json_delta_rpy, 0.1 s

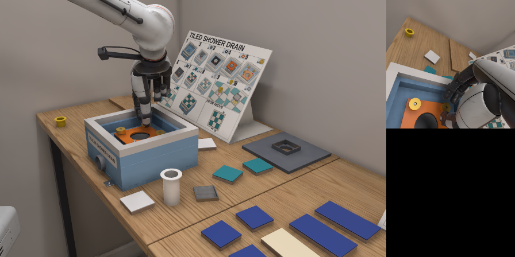R 451 -367 109, -1 -2 -100, 98 18 -1, 27, tips 21 43 176, 34 90 178, 9 91 178, -14 57 94, -31 56 85. Base. Camera -486 -464 492, 91 -4 -41, -3 -100 1

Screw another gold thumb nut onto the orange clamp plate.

{"arm": {"position": {"x": 0.0, "y": 0.4, "z": -0.2}, "rotation": {"roll": -0.1, "pitch": -0.1, "yaw": 10.5}, "grip": 0.19}}
